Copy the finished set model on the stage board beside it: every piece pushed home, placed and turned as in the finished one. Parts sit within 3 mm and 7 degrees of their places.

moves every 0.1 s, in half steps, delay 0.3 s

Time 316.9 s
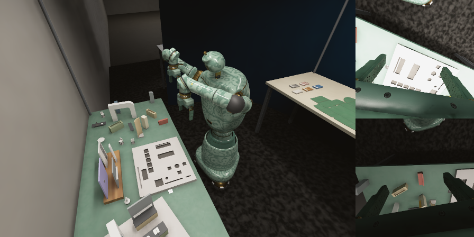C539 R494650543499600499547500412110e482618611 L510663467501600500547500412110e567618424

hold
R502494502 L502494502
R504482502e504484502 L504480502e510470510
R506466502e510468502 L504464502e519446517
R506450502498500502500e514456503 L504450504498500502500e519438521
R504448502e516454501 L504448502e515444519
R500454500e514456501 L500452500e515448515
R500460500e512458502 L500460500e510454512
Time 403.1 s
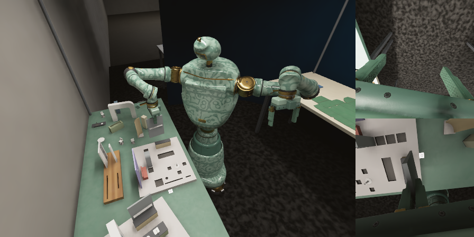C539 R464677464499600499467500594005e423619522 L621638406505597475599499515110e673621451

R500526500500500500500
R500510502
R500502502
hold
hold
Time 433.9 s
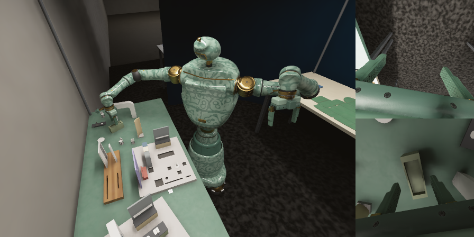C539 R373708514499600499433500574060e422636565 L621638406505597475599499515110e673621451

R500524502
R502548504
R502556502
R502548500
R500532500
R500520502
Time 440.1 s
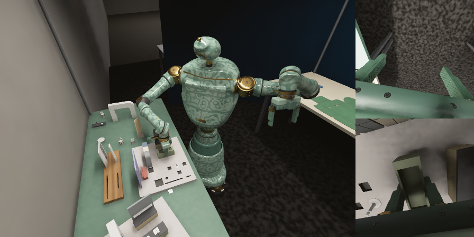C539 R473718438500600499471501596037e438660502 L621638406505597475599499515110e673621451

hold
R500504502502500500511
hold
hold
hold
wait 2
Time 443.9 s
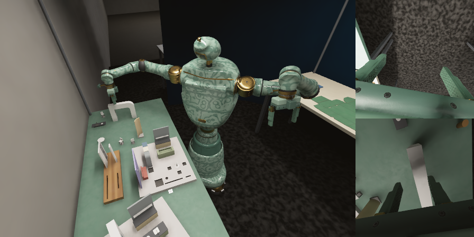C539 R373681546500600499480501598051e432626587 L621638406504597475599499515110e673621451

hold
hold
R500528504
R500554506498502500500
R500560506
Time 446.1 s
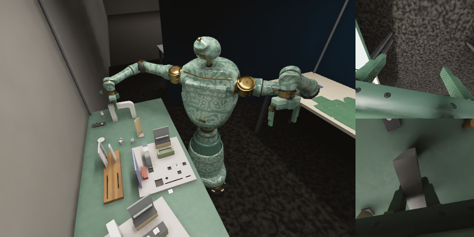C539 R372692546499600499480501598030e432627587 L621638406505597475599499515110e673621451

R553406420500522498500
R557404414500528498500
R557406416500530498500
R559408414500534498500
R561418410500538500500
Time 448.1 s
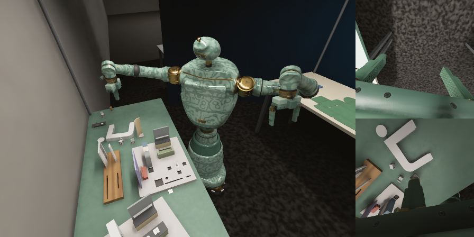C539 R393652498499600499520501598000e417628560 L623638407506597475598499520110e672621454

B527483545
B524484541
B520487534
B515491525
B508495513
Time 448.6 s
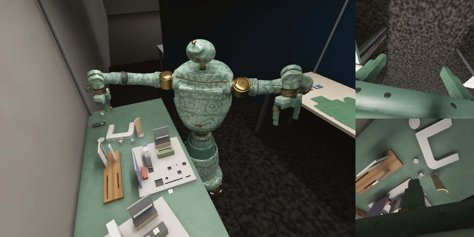C539 R387652466500600499505501600000e400628527 L627638410509597477594499534110e669621465

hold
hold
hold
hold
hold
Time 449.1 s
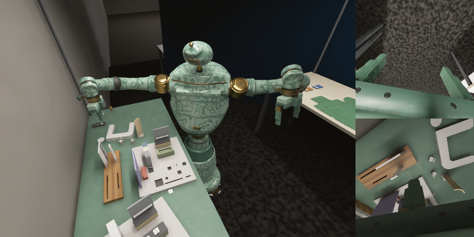C539 R386652453500600499499501600000e396628517 L629638411511597477592499540110e668621468

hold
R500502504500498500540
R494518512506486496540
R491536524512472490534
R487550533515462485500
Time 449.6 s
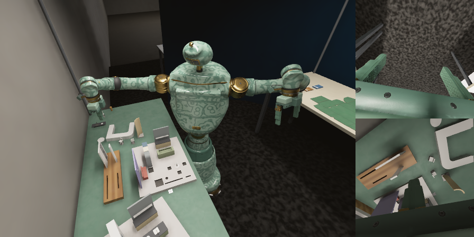C539 R386652453500600499499501600003e396628518 L629638412511597477592499540110e668621468

R483556539517458483500
R484556541519458483500
R484556541519456485500
R483556539517456485500
R481558539517456483500
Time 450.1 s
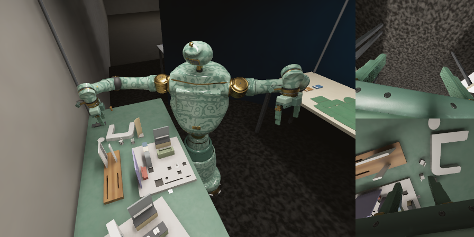C539 R382665461510598515465489593052e396629520 L629638412511597477592499540110e668621468

R481556539517458485500
R481556539519456485500
R481554539519456485500
R479554539517456485500
R479556539517456483500
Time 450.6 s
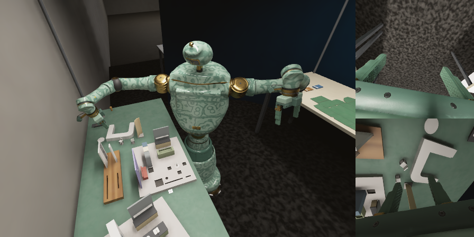C539 R378679471513593534433483572052e396632519 L629638412511597477592499540110e668621468

R479554539517458483500
R479554539517456485500
R477556537517456485500
R477556537517456485500
R477552535517458485500
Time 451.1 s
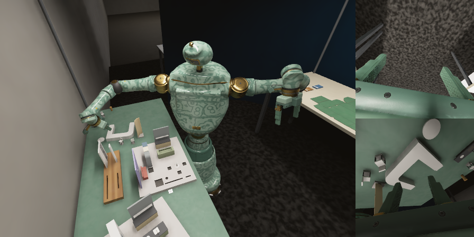C539 R372696482508582556406487532052e396635516 L629638411511597477592499540110e668621468

R481544531514464487500
R485536525512470490500
R491524516508480494500
R494516510504488496500
R496506504
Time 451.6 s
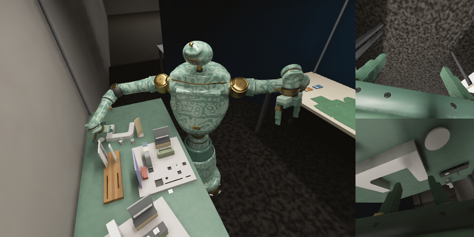C539 R367708490496573568400497498052e397640513 L629638411511597477592499540110e668621468

R498500500500498500500
R500498500
hold
R500502504
R500512512
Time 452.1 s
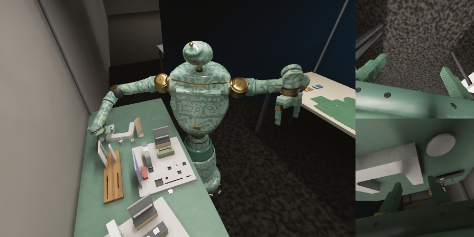C539 R365711492493571570401500490052e397641513 L629638412511597477592499540110e668621468

R501524524502500502500
R499530530
R497532532
R497528530
R499526526
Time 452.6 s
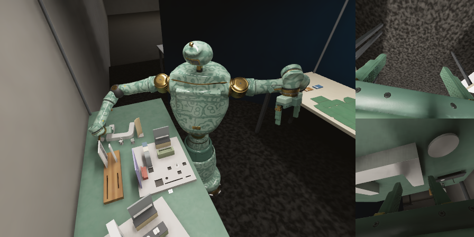C539 R365715495492570571401499490052e397641514 L629638411511597477592499540110e668621468

R499518520
R498512512
hold
R500500502
hold
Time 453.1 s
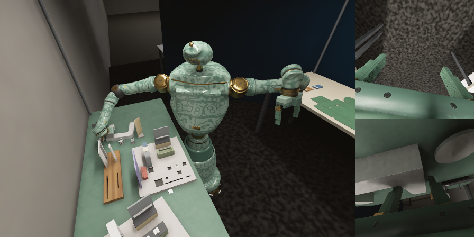C539 R365721502492570571401499490052e397642516 L629638412511597477592499540110e668621468

R500500500500500500460
R500500500500500500460
R500500500500500500462
hold
hold
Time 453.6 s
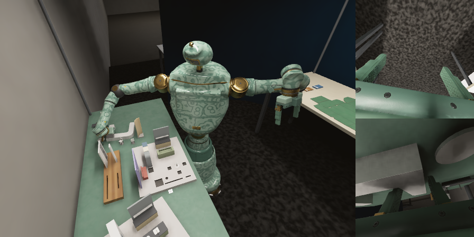C539 R365722502492571570401499490037e397642516 L629638412511597477592499540110e668621468

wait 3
R512488504484496497500
R522474507468490491500
R530464511457486488500
R534456509453486486500
R536454507453486486500e529422591
R536454507453486486500e540436593
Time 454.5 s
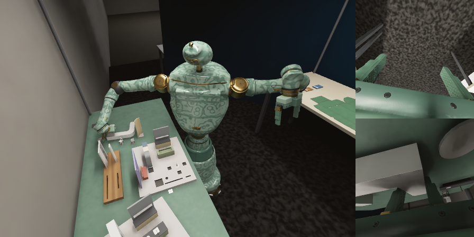C539 R368718503490583555402500483038e397631528 L629638412511597477592499540110e668621468

R538454507451486484500
R536454507451484484500
R524462503451484484500
R510474498453486482500
R492488492455486478500e526526543
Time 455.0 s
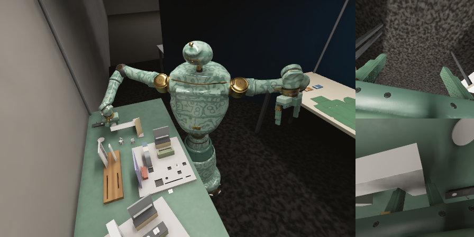C539 R378706505496599513405500468038e409614552 L629638412511597477592499540110e668621468

R476496489457484476500e509542524
R467500487457484476500
R467502487457486476500
R467500487455486476500
R468500489457484478500
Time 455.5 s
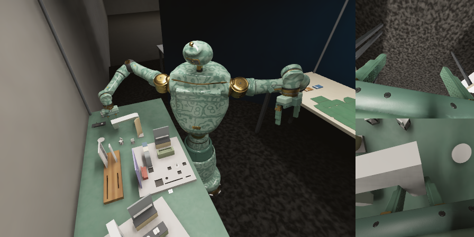C539 R376704503514596477410502456037e414620562 L629638412511597477592499540110e668621468

R472498491463486481500
R478498491471490485500
R486498495482494489500
R492498498488496492500
hold
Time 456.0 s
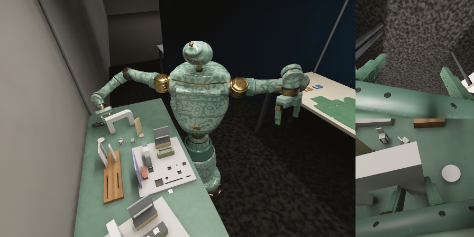C539 R368704500536577447417501444037e408631554 L629638412511597477592499540110e668621468

hold
hold
hold
R500498502498498496500
R498496502496498494500
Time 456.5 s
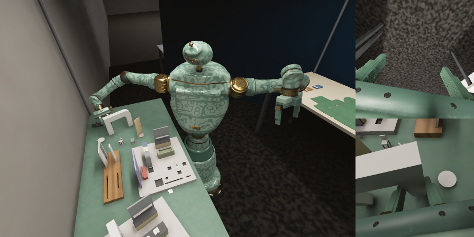C539 R366704500541571442419499442037e406633551 L629638412511597477592499540110e668621468

R498498500494498494500
R500500500496500494500
R500502500498500496500
R500504500
R502506500
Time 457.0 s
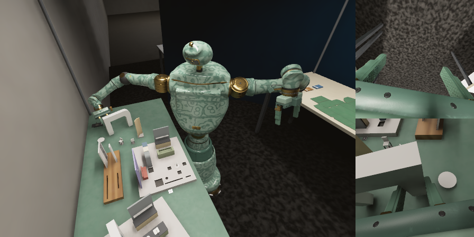C539 R366704500544567440419500441037e405634548 L629638412511597477592499540110e668621468

R502504500
R502504502
R500504502
R500502502500500498500
hold
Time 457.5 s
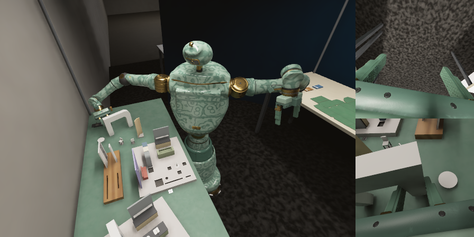C539 R366706500544567440420500441037e404635547 L629638412511597477592499540110e668621468

R502500500
hold
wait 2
R500500500500500500510
R500500500500500500503
R502500500500500498506
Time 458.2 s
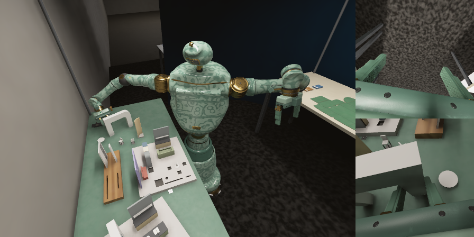C539 R366707500544567440420499441037e404636546 L629638412511597477592499540110e668621468

hold
R500498500
hold
R494492508
R487478521
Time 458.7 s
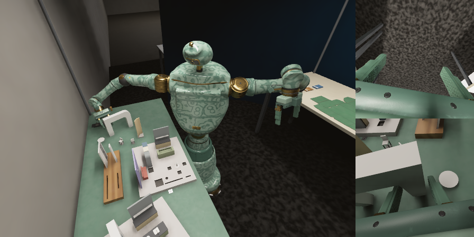C539 R366707500544566440420500441052e404636546 L629638412511597477592499540110e668621468

R479466529
R475460535
R475458533
R477456531
R483456523
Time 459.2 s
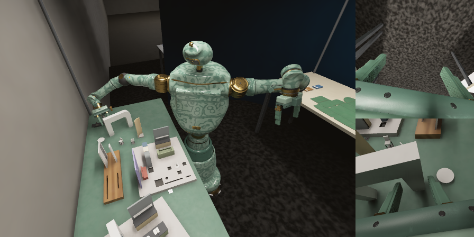C539 R362700506544567440419500441052e403634545 L629638412511597477592499540110e668621468

R492456512
R500462504
R502472500
R500486498
hold
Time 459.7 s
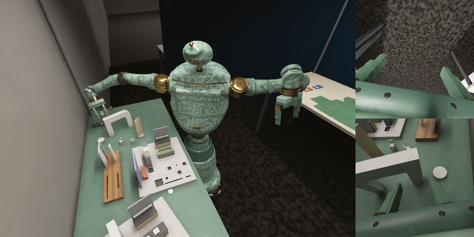C539 R358689511544567440419500441052e403631545 L629638412511597477592499540110e668621468

hold
hold
R514494507514506507500e528484553
R527486515529512515500
R535474523537516521500
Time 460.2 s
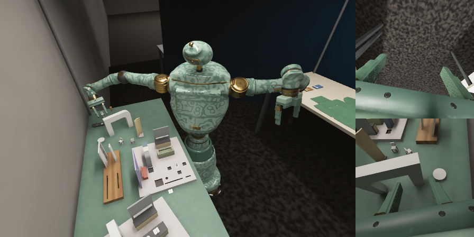C539 R358687510544566440420500441052e403630545 L629638412511597477592499540110e668621468

R539470523541518520500
R537470521545520522500
R537472521543520522500
R539472523543518522500
R539472523541518520500
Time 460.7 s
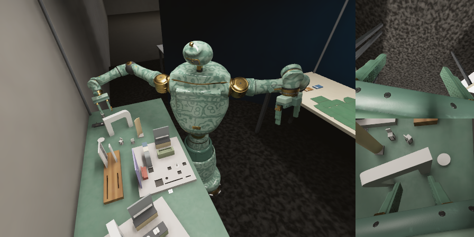C539 R368681516521591465410503456052e418617565 L629638412511597477592499540110e668621468

R533474521537516517500
R527478517531514513500
R519486513520510509500e514476499
R510492508512506506500
R504496504
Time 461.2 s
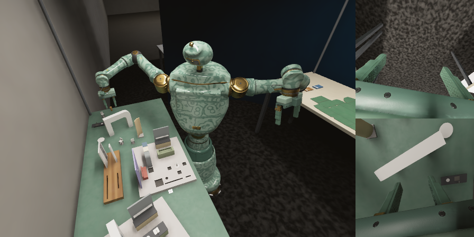C539 R376675521502600494405500469052e428601569 L629638412511597477592499540110e668621468

hold
hold
hold
B494496500
B484491500
B474486500
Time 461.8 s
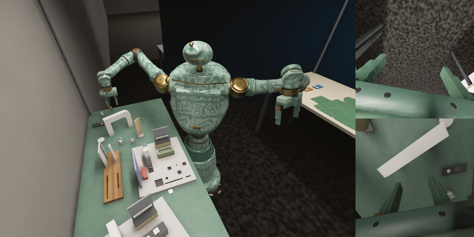C539 R377674522500600499404499472052e429600569 L629638412511597477592499540110e668621468

B468483500
B468482500
B472484500
B480489500
B490495500
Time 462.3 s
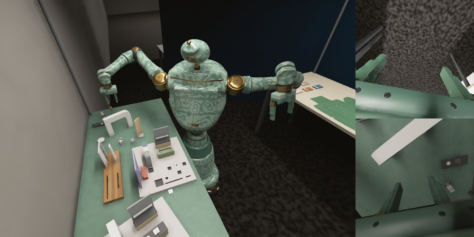C539 R373674537500600499404500472052e425600583 L625638427511597477592499540110e664621483

hold
hold
hold
hold
hold
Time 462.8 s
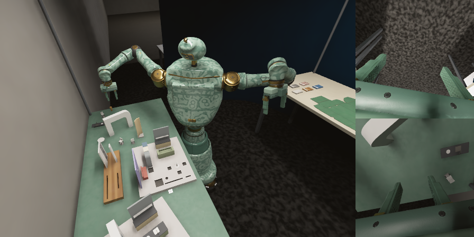C539 R372674542500600499404500472052e424600589 L624638432511597477592499540110e662621489

hold
hold
hold
hold
R480516509500510500492
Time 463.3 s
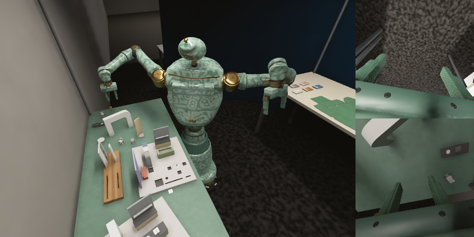C539 R372674542500600499404500472052e424600589 L624638432511597477592499540110e662621489

R459534518500522500500
R439550526500542500500
R427560531500558500500
R425560531500566502500e457548480
R429556531500570502500e461550479
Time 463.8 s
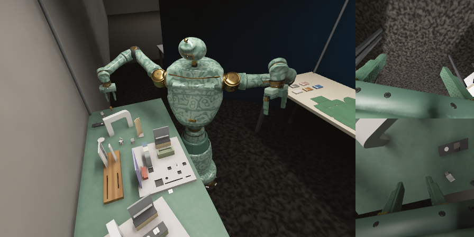C539 R366679545500600499401500483044e419603587 L624638432511597477592499540110e662621489

R429556531500572502500
R429556531502570502500
R429558529502564502500
R435554526500552502500
R447544522500538502500
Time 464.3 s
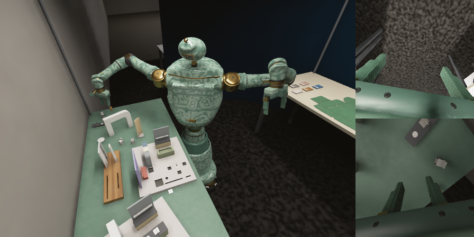C539 R345696554501600499413501550044e407616579 L624638432511597477592499540110e662621489

R461534518502524502500
R476522511502512504500
R488514506
R494506502
R498500500
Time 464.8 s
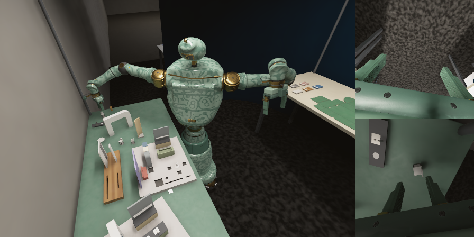C539 R333707559500600499433501574044e399626569 L623638432511597477592499540110e662621489

hold
hold
R500526500500502500500
R500552498
R500558498e487532480
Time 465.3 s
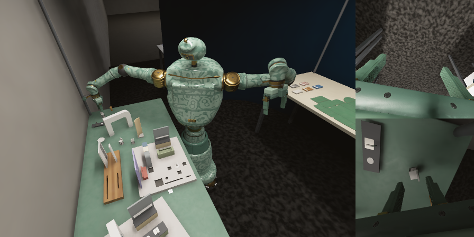C539 R332708559499600500433500574044e399626568 L624638432511597477592499540110e662621489

R500550500e489532482
R500534500
R500520500500500500500
R500508500
hold
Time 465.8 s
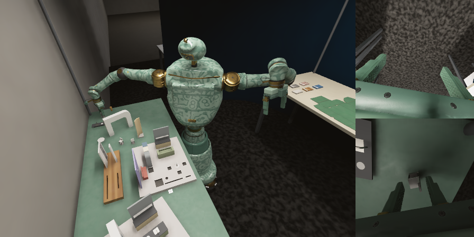C539 R332720559500600500434500575044e397633564 L623638432511597477592499540110e662621488

hold
R500498500500500500460
R500500500500500500460
R500500500500500500460
hold
hold
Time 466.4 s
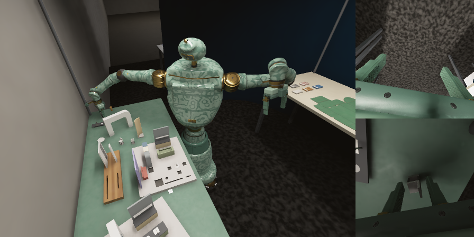C539 R332722559500600499434500575044e396634563 L624638432511597477592499540110e662621488

hold
R500500502500500500479
hold
hold
hold
R504484496
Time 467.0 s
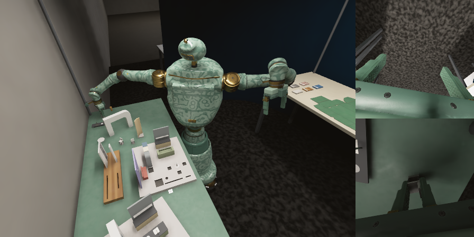C539 R332722559500600499434500575021e396634563 L624638432511597477592499540110e662621488

R512466490
R527448475500498500500
R542434454498494498500
R560424436498492498500
R571422423500490498500e532448543
